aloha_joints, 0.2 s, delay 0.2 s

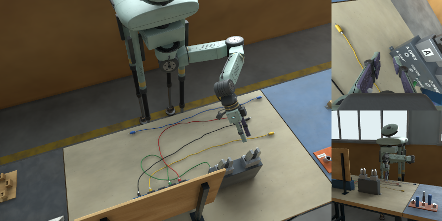R joints -77 97 76 121 -66 -77 -100, 772 151 129, 65 17 -74, 64 -64 42, 34. Torso joints 604. Base. Camera 1176 -351 1099, -57 19 -80, 37 93 -4
[-1.341, 1.686, 1.330, 2.110, -1.152, -1.350, -1.751, 0.28, 0.604, 0.000, 0.000, 0.000]

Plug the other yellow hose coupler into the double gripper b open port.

[-1.334, 1.694, 1.329, 1.878, -1.338, -1.463, -1.691, 0.28, 0.603, 0.000, 0.000, 0.000]
